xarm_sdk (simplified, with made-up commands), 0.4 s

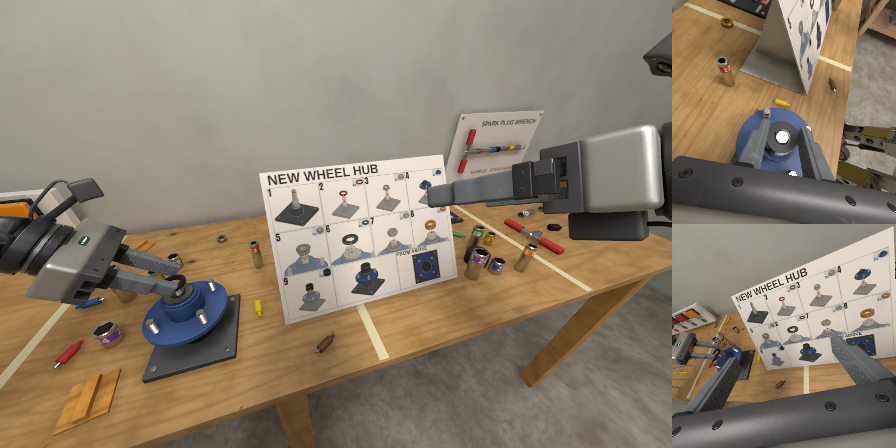R 375 -105 1163, 61 63 -48, 60 -76 -25, 110. L 339 312 1010, 40 -58 -71, -82 -57 0, 35. Base. Camera 128 13 1273, 83 12 -54, 14 -99 0
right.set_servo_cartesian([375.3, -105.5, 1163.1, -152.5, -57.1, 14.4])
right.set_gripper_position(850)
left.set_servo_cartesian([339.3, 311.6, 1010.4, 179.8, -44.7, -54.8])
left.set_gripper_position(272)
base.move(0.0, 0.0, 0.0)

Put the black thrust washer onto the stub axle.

left.set_servo_cartesian([338.5, 310.4, 991.0, 179.9, -44.7, -54.8])
left.set_gripper_position(197)
